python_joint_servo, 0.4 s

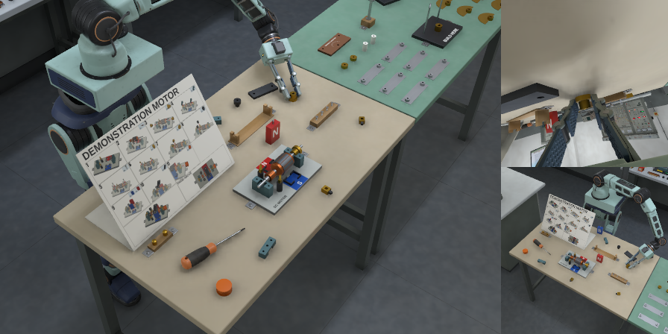R joints -77 79 0 64 -59 75 -37, 380 462 24, 76 -42 -49, 48 87 -1, 29. Torso joints 411. Base. Camera 1276 -914 1301, -43 56 -71, 79 61 0
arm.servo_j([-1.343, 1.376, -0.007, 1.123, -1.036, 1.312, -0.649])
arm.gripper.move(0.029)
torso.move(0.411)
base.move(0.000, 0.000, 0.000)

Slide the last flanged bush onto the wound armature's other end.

arm.servo_j([-1.153, 1.179, 0.102, 1.126, -0.798, 1.372, -0.713])
arm.gripper.move(0.000)
